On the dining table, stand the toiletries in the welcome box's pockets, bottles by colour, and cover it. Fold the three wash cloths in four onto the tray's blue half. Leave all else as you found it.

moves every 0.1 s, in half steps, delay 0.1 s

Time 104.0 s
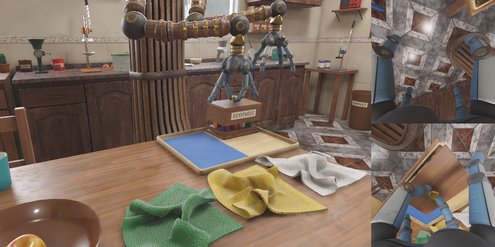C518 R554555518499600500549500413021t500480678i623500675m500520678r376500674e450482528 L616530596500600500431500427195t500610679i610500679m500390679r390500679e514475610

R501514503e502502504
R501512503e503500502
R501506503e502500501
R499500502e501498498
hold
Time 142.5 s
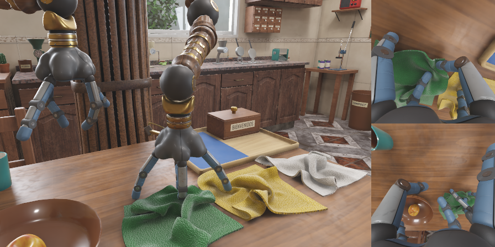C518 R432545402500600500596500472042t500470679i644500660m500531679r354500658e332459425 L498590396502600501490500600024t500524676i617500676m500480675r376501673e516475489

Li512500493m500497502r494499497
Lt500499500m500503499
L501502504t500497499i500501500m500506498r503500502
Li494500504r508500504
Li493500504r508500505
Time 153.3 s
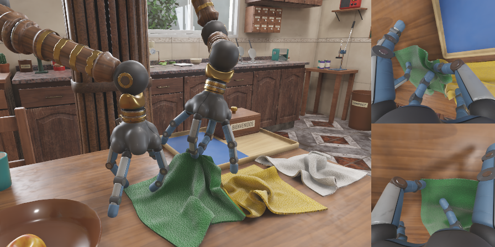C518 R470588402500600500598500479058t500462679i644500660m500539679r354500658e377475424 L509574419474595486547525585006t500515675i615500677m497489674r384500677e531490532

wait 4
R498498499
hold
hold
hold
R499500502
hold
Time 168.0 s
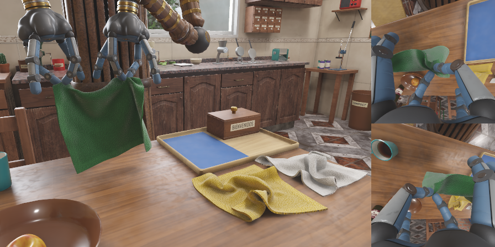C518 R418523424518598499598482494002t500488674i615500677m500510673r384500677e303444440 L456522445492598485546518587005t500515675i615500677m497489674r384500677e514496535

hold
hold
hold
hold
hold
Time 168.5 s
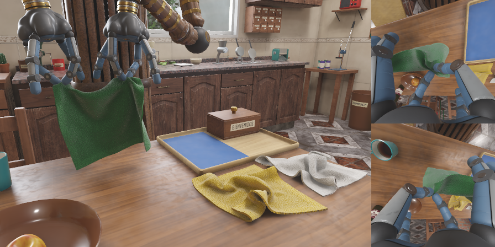C518 R418523424518598499598482494002t500488674i615500677m500510673r384500677e303444440 L456522445492598485546518587005t500515675i615500677m497489674r384500677e514496535

hold
hold
hold
hold
hold
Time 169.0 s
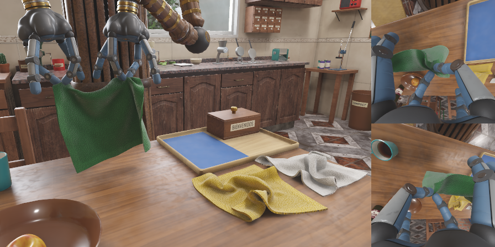C518 R418523424518598499598482494002t500488674i615500677m500510673r384500677e303444440 L456522445492598485546518587005t500515675i615500677m497489674r384500677e514496535

hold
hold
hold
hold
hold
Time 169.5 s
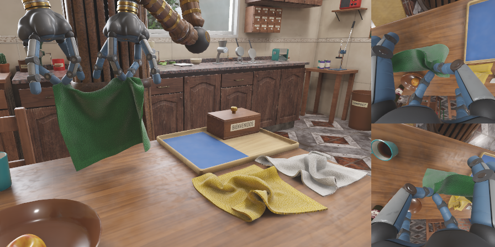C518 R418523424518598499598482494002t500488674i615500677m500510673r384500677e303444440 L456522445492598485546518587005t500515675i615500677m497489674r384500677e514496535

hold
hold
hold
hold
hold
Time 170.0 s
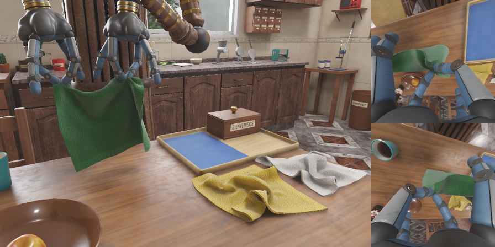C518 R418523424518598499598482494002t500488674i615500677m500510673r384500677e303444440 L456522445492598485546518587005t500515675i615500677m497489674r384500677e514496535

hold
hold
hold
hold
hold
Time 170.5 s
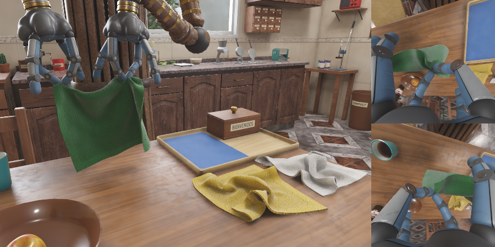C518 R418523424518598499598482494002t500488674i615500677m500510673r384500677e303444440 L456522445492598485546518587005t500515675i615500677m497489674r384500677e514496535

hold
R503498495 L505498495
R508500486 L508500486
R513500474 L513502474
R518500463 L518502463
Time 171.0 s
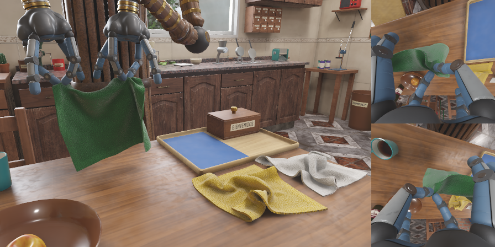C518 R418523422518598499598482494002t500488674i615500677m500510673r384500677e304444439 L456523443492598485546517587005t500515675i615500677m497489674r384500677e514496534

R523502452 L525502455
R527502445 L529500448
R528500443 L528500443
R528500443 L528500441
R528500443 L528502443
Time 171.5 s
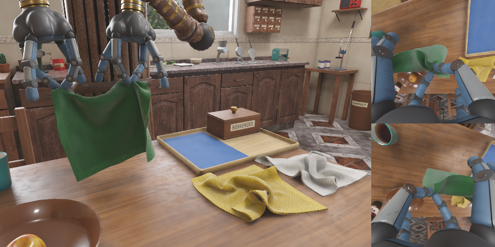C518 R425524408518598499598482494002t500488674i615500677m500510673r384500677e311444430 L463523429492599485546517587005t500515675i615500677m497489674r384500677e518492523

R528500443 L527502445
R528502443 L527500445e529472454
R526502443 L528500443
R526500441 L530502442
R526502443 L530502444
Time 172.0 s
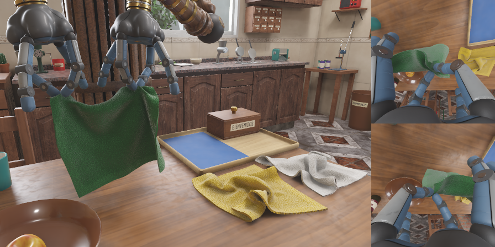C518 R432524391518598499598482494002t500488674i615500677m500510673r384500677e320444421 L470524412492599485547517587005t500515675i615500677m497489674r384500677e525485510

R525508445 L527508447
R522514450 L521516452
R511522468 L511524468
R499530487 L499530487
R491534502 L493534502
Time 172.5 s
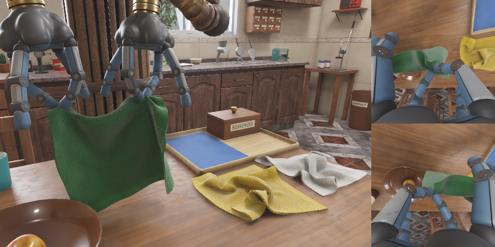C518 R438528376518598500598482494002t500488674i615500677m500510673r384500677e329444415 L476528398492599485546517587005t500515675i615500677m497489674r384500677e527479500

R489534510 L489534510
R489532511e497510510 L488534513e494508509
R488532513e497508510 L488534515e495508511
R487530517 L489530518e493510512
R489526520 L489526520e490510514
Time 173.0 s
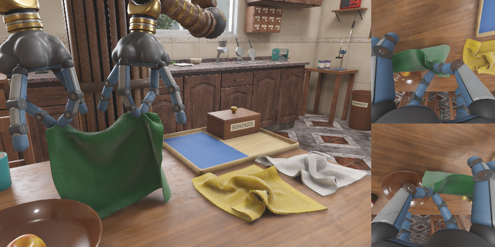C518 R434539378518598499598482494002t500488674i615500677m500510673r384500677e327449419 L472539399492598485546517587005t500515675i615500677m497489674r384500677e524482504

R486524521 L486524521e490510514
R486522523 L486524523
R487522526 L486522523
R486522523 L486522523
R487524524 L487524524
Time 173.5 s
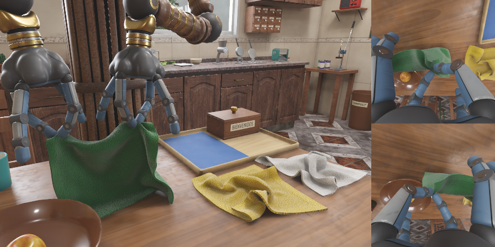C518 R431546383518598499598482494002t500488674i615500677m500510673r384500677e325451423 L469546404492598485546518587005t500515675i615500677m497489674r384500677e522485508

R488524522 L487524524
R486524521 L487524524
R486522523 L487524524
R486524523 L486524523
R486524521 L486522523
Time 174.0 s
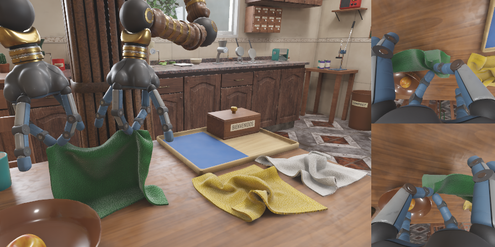C518 R427553389518598499598482494002t500488674i615500677m500510673r384500677e322454428 L465553410492598485546518587005t500515675i615500677m498489674r384500677e518489514

R487524524 L487524524
R487522524 L487524524
R487522524 L488524522
R487524524 L486524521e493506512
R486524523 L486524523e493506512
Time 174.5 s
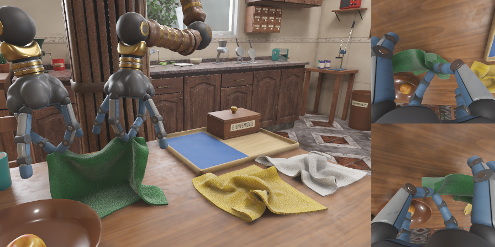C518 R423560394518598499598482494002t500488674i615500677m500510673r384500677e319456433 L461560415492598485546518587005t500515675i615500677m498489674r384500677e514492520

R486522521 L486522523
R486522523 L485522525
R485522525 L487522524
R487520526 L487522526
R487518526 L486520527
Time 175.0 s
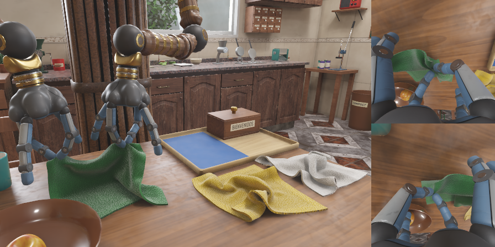C518 R419567400518598499598482494002t500488674i615500677m500510673r384500677e317458438 L457567421491598484546518587005t500515675i615500677m498489674r384500677e510495525

R486518527 L486518529
R486518527 L486516527
R486516529 L486516529
R486516529 L486518529e481508526
R486516529 L486516529e481506524
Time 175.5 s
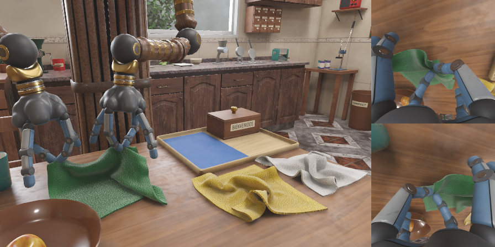C518 R415572407518598499598482494002t500488674i615500677m500510673r384500677e314460443 L453572428491598484546518587005t500515675i615500677m498489674r384500677e503498534

R484514529 L485516531e481506526
R486514529 L485516531e488504522
R486516529 L485514531
R486516529 L488514530
R486514527 L488516530
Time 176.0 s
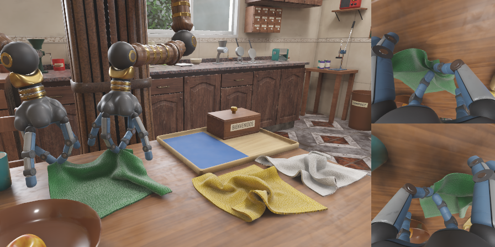C518 R411577414518598499598482494002t500488674i615500677m500510673r384500677e311460448 L448577436492598484546518587005t500515675i615500677m498489674r384500677e501499540

R487512526 L489514526
R490512522 L490510522
R491508516 L491506518
R495504511 L494504513
R498500508
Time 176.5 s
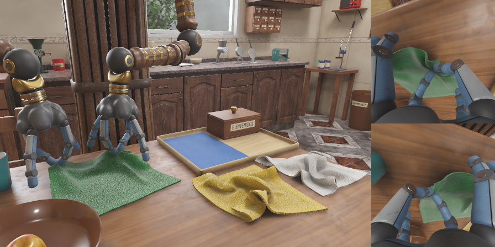C518 R408581420518598499598482494002t500488674i615500677m500510673r384500677e309461452 L445581442492598484546518587005t500515675i615500677m498489674r384500677e506498540

L501500504
hold
hold
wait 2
R498500506 L501500504
R497502510501502502500 L500502506500502500500
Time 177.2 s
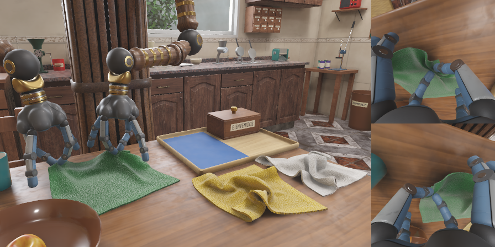C518 R407581421518598499598482494002t500488674i615500677m500510673r384500677e309461452 L445581442492598485546518587005t500515675i615500677m498489674r384500677e507498540

R496504514 L500504508502504499500
R497506520499504504500 L497506510502506499500
R496506524500504506500 L497506512505508497500
R493508527500504506500e504498493 L498508514505508497500
R490510528500504506500e504490478 L498510514505508497500
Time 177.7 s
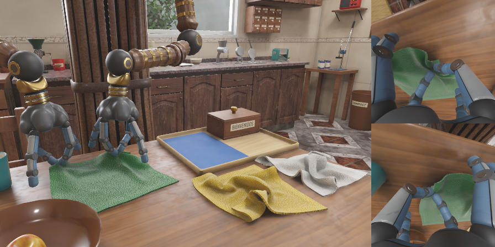C518 R406583425515599499599485491002t500488674i615500677m500510673r384500677e309462454 L445583444492599487551515585005t500515675i615500677m497489674r384500677e506498540

R493508527500504506500e504496486 L499510512505508497500
R494508529502504507500 L496508514505508497500
R492508529500504506500 L498508514503508497500e483504502
R494506523501504504500e501514521 L497506512503506497500
R495504517e500518531 L497504510502504499500
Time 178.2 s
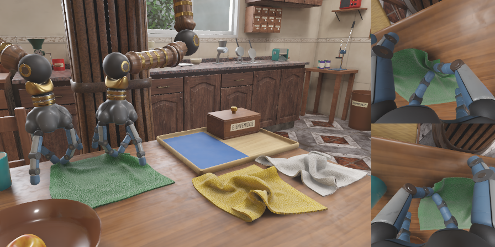C518 R403586433509600499599491487002t500488674i615500677m500509673r384500677e310463455 L444586447495600493558509581005t500515675i615500677m497490674r384500677e502499540

R496504514499502502500t500504498e502532563 L500504508502504499500
R499504512499502504500e510550602 L502504507502504499500
R500502508e515546593 L500506508501504498500
Re512524547 L497510510m503508496
R501502502501500502500 L498510508
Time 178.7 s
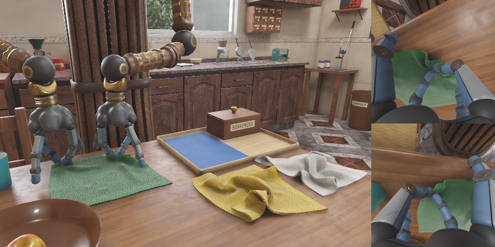C518 R402587435507600499599493485002t500488675i615500677m500509673r384500677e311471472 L444588449496600495561507579005t500515675i615500677m497490674r384500677e501499540

R499502502
hold
Lt500494497
R501496502498500499500
hold
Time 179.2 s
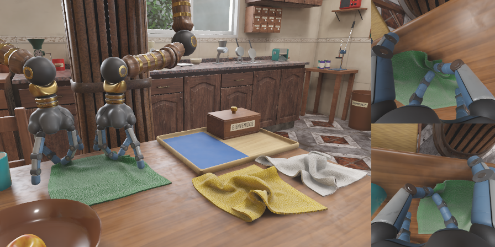C518 R402588435506600500599494485002t500488675i615500677m500509673r384500677e312472473 L443589449496600495561507579005t500515676i615500677m497490674r384500677e501499540

Lm503509495
R499500502 L501500502
R499502502t500501499i507500497m500497498r494500497 L502504507502500501500t500496498i507500497m503504498r494500497
R499502504t500495502i517500491m500506502r483500491 L503506511502500499500t500503501i517500491m503495502r483500490
Rt500490504i526500484m500513505r478500487 L502504509t500508502i523500487m503488504r477500486
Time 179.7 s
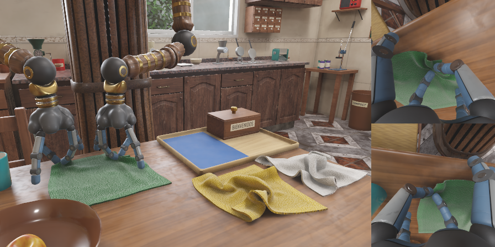C518 R402588435506600500599494485002t500488675i616500677m500510673r383500677e312472474 L443590450496600495561506579005t500515676i616500677m497490674r383500677e501499540

Rt500490504m500514506r480500487 Lt500509503i520500487m503487504r479500486
Ri515500488r486500489 Lt500509503i515500488m502488504r485500489
Rm500504502r490500492 Lt500508504i509500492m501491503r491500493
Rm500501500 Lt500507503i506500495m501493502
Ri502500498 Lt500507503
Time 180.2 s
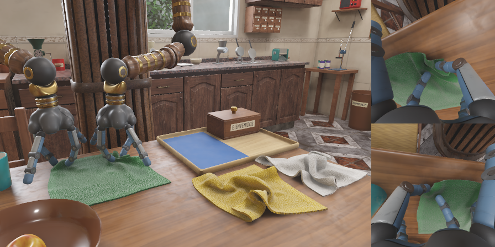C518 R402588436506600500599494485027t500477679i644500659m500523679r355500659e312472474 L443590451497600496561505579026t500521677i644500659m500475679r354500658e500499540

Lt500507503
Lt500507503m500499500
Rt500499500m500501500 Lt500508503m500498500
Rt500494500m500507500 L503504505t500505502m500500499
R500498500t500488500m500512500e498494483 L504504507502500501500
R500496500501500502500t500484500m500517500e497490472 L506504510t500505501m500499500
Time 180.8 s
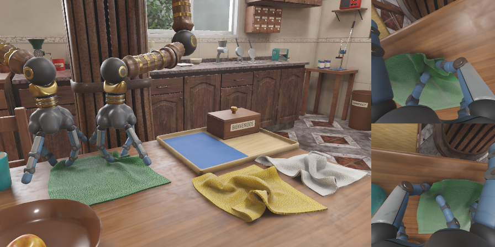C518 R402588436506600500599494485033t500473679i645500657m500526679r354500657e312472474 L444590451497600496561505579031t500523678i646500657m500473679r355500658e501499540

R499494498t500486500m500514500e498490470 L506504510501498498500t500504501m499500500
R501492498499500502500e498488470 L506502508501498498500t500510501m499495500
R501492498499500502500e500488469 L506502510t500508502m499498500
R499492498501498504500m500502500e502488468 L508502510t500513502m500492500
R499492498e502488468 L508502508502498499500m500495500
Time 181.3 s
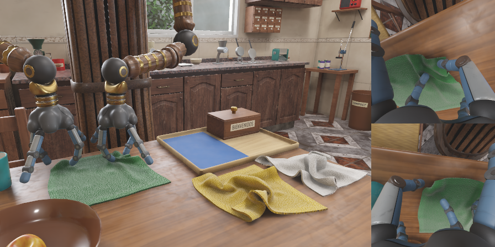C518 R402587434504600500599496485065t500457679i645500657m500542679r354500657e311469466 L445590452497600497560504580038t500528677i646500657m500470679r355500659e502499540

R501492498499500504500e502488468 L506502508t500515502m500490500
R501492496499500504500e503490466 L504502509t500511502m500493500
R501492496e502488468 L504502509501498498500t500513502m500490500
R501492496501498502500e504488468 L504504509t500512502m500491500
R503492497e504490476 L506504510t500512502m500491501
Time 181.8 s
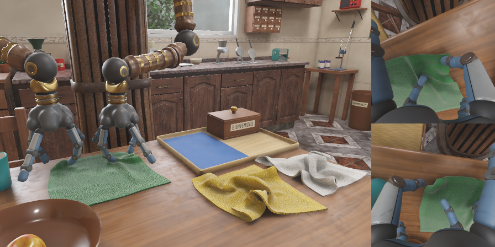C518 R402585433501600500599499486066t500457679i645500657m500543679r354500657e312466457 L446590454499600499559501581063t500542678i646500657m500459678r355500659e503499540

R503492495e501496488 L506502508500498500500t500512501m501491500
R503492495e500498494 L506502508
R503492497e501498496 L506504510500500500500t500501500i499500501m500502499r500500499
R503492497e501498496 L506502510501500498500m500502500r499500499
R503492495 L506502508t500493499i495500504m500510498r501500501
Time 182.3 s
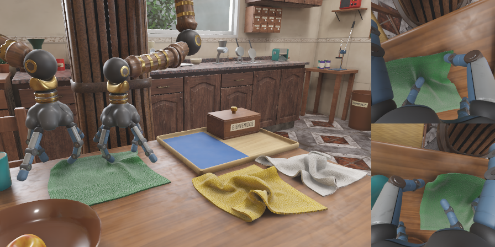C518 R402583431500600501599500487066t500457679i645500657m500543679r354500657e313465453 L447590456500600500558500581077t500549678i646500658m500452678r357500660e505498540

R503492495 L502502507500498500500t500490497i493500506m500515496r504500503
R505492495 Lt500489497i492500506m500516495r508500506
R505492495 L501496502i492500506m500511497r509500507
R505492495 L501490502t500498501i492500506m500502501r508500506
R503494497 L499484502t500501502i492500505m500497503r508500505
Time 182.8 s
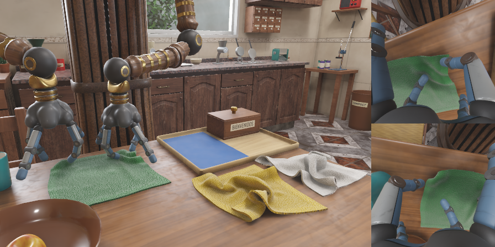C518 R403581429500600501599500487066t500457679i645500657m500543679r354500657e313465452 L448589456500600500557500582048t500537675i636500665m500468673r365500666e506498540

R503494497 L499478502t500507503i499500500m500488505r501500501
R502494499 L501474502t500510503i513500490m500486504r488500491
R502496499 L501470502
R502498501 L501478502t500505501i511500491r488500490
Lr494500495
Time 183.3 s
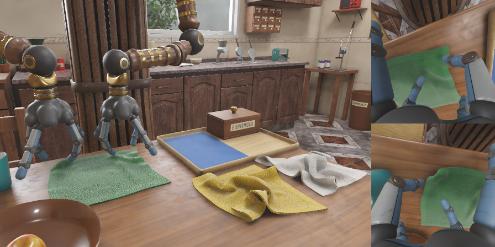C518 R404580428500600501599500487066t500457679i645500657m500543679r354500657e313464451 L447583456500600500557500582072t500547679i644500660m500454679r359500662e508498540

L501498502m500499500
hold
Lt500498500m500502500
L503498503500494500500t500497499m500503499
L506498502499486502500t500494498i498500502m500508498r502500501
R501496502 L509494498499480502500t500497500i501500500m500503500r500500499
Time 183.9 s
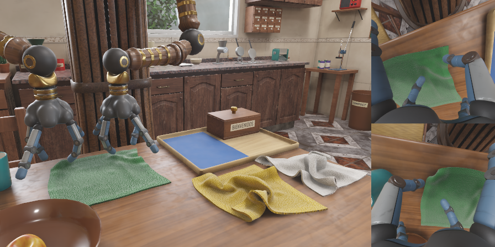C518 R404580428500600501599500487066t500457679i645500657m500543679r354500657e313464451 L448583456500600500556500583072t500546679i646500657m500454679r354500658e509498540

L513492497499476502500t500496499i499500501m500505499r501500501
R499496502 L518490496499474502500t500501501i501500500m500498501r498500498
R499496502 L524490496500472500500t500500501m500499501
L526490495502470501500t500501501m500498501
R502496501 L529488491499468502500e493502511
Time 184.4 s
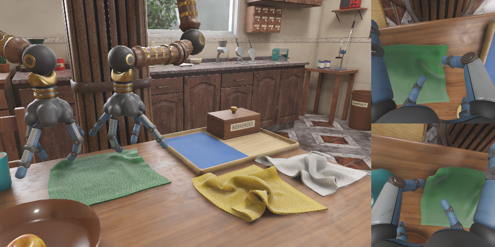C518 R404579428500600501599500487066t500457679i645500657m500543679r354500657e313464451 L452581455499600500535501594065t500543679i646500658m500458679r355500658e510498542

R502496499 L532488490499468502500
R503496497 L532490490499466502500
R504496493 L530492489499466502500
R506498491 L530494489499466502500
R507498489 L528496489500466500500
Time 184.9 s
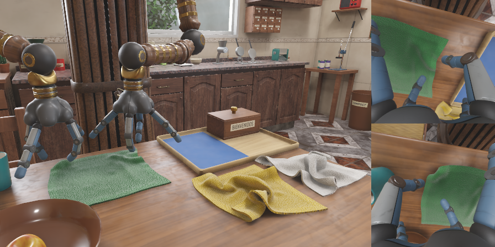C518 R405579426500600501599500487066t500457679i645500657m500543679r354500657e314464450 L460578451497600499503501600065t500543679i646500657m500457679r354500657e509498544

R508498486 L526498488500466500500
R509498484 L520498487499466502500
R508498486 L516498486499466502500
R509498484498504499500 L510500486499466502500
R509498482498506499500 L506500485500468500500e460506502
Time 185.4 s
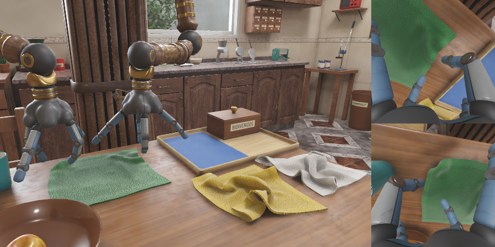C518 R407579422500600501599500487066t500457679i645500657m500543679r354500657e316465448 L466578447496600499470500595065t500543679i646500657m500457679r354500657e506499545

R510498484500510500500 L502498486500470500500e457506499
R510498484500514500500 L495498486498470499500e457504497
R509498482500516500500 L492498485498472501500
R509498484500516500500 L487498486499474502500
R509498484501518498500 L487500488500478500500
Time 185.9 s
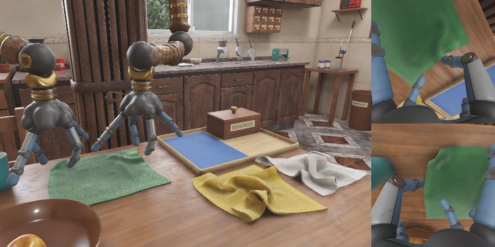C518 R409579416500600501597500474066t500457679i645500657m500543679r354500657e319468449 L465578442495600497441499581065t500543679i646500657m500457679r354500657e493500545

R508500486501520498500 L484500490498480499500
R507498488500522500500 L484498490498486499500
R506498491502522501500 L484498491
R506498493502522499500 L486498492
R504498493501522498500 L488498493
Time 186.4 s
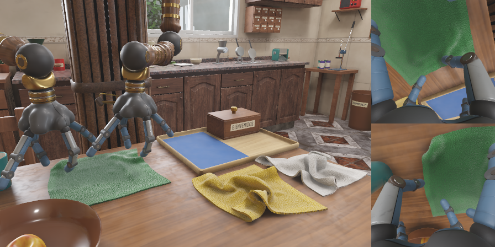C518 R411579412502600503590500456066t500457679i645500657m500543679r354500657e322472452 L461578438495600496431499573065t500543679i646500657m500457679r354500657e482500543

R503498495500522500500 L489498495
R502498499500520500500 L490498497
R502498501500520500500e506514524 L494502498
R501500502500520500500 L498506501
R501504504501518498500 L499512504
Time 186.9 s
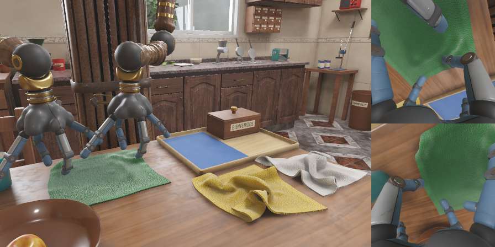C518 R412579411503600503580500440066t500457679i645500657m500543679r354500657e323475457 L458578436495600496431499573065t500543679i646500657m500457679r354500657e477499542

R499508502501516498500e500502500 L499516502
R501512502500514500500e501496488 L499518502
R499516502500512500500e504496486 L501520502
R499520502500508500500e506500491 L501522502
R499522502 L501520502
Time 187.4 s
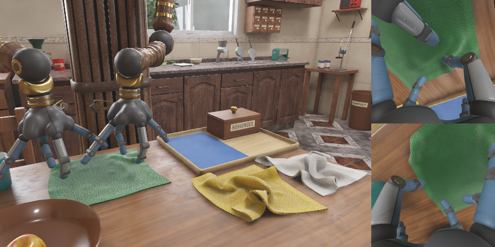C518 R412582411504600503570500428066t500457679i645500657m500543679r354500657e324476457 L458583436495600496431499573065t500543679i646500657m500457679r354500657e476499541

R501520502 L501518504
R501518502500500500500 L501516504
R501514502 L501512502
R499510502 L501508502
R499504502 L499504502
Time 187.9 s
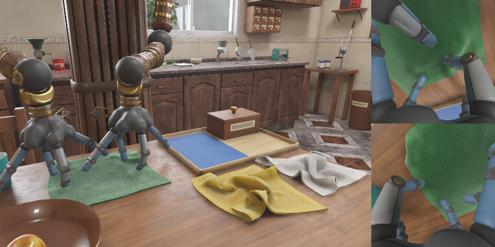C518 R412588411504600504569500427066t500457679i645500657m500543679r354500657e326477457 L458588436495600496431499573065t500543679i646500657m500457679r354500657e474499541

R501500502
hold
hold
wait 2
R501500502 L501500502
L501502502
